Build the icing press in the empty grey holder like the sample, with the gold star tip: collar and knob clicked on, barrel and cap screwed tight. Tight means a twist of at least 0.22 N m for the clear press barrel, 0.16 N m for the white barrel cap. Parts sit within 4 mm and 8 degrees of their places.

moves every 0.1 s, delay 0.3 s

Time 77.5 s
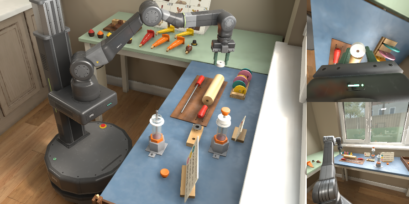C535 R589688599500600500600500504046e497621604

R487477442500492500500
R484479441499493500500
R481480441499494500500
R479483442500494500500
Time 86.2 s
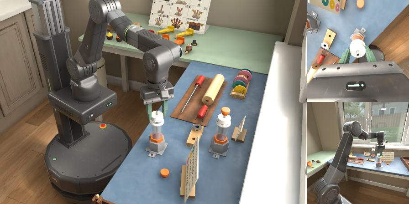C535 R504671468500600500403500476046e454596544

R500503501500557500500
R500503501500557500500
R500503501500556500500
R499503501500556500500
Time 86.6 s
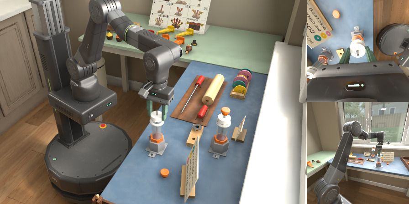C535 R504672468500600500416500554046e454596544

R499503501500557500500
R499503501500555500500
R499503501500545500500
R499503501500533500500
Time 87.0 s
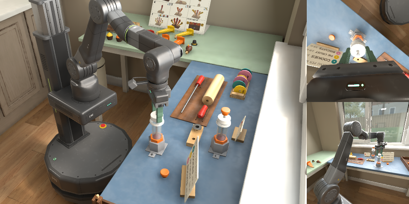C535 R504672468500600499482501598046e454596544

R499503501500519500500
hold
hold
hold
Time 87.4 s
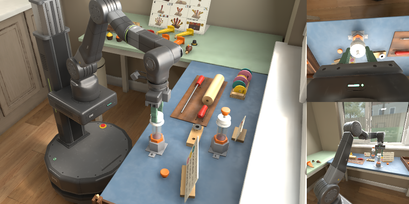C535 R504672468500600500540500592046e454597544

R500502501500500500510
R500501501500499500509
R499500501500498500500
R499500501500496500500
R499498501500490500500
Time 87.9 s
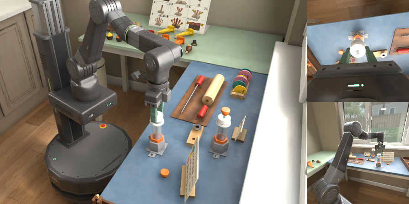C535 R504672468500600500542500591046e454597544

R500498501500482500500
R500498501500466500500
R499498501500452500500
R499499501500445500500
